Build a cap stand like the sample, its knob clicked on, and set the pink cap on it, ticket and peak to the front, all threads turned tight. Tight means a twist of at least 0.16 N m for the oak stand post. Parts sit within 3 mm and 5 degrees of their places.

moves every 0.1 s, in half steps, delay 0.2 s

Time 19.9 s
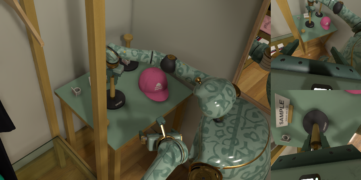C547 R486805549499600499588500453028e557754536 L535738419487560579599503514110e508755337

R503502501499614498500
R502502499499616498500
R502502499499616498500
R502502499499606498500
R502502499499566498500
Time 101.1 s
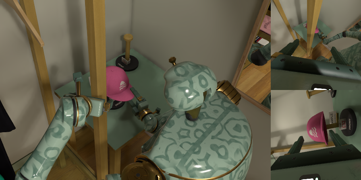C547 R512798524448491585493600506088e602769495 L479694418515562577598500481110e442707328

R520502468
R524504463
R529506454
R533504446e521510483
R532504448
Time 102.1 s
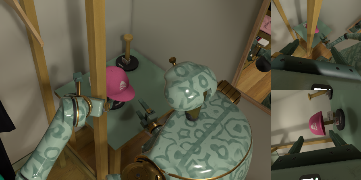C547 R523800507448491585493600506088e610773489 L479694418515562577598500481110e442707328

hold
hold
hold
hold
hold
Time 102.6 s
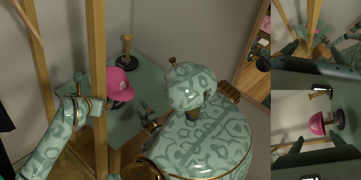C547 R523800507448491585493600506088e610773489 L479694418515562577598500481110e442707328

hold
hold
hold
hold
hold
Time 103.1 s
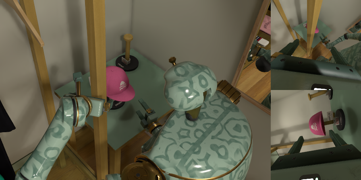C547 R523800507448491585493600506088e610773489 L479694418515562577598500481110e442707328

done
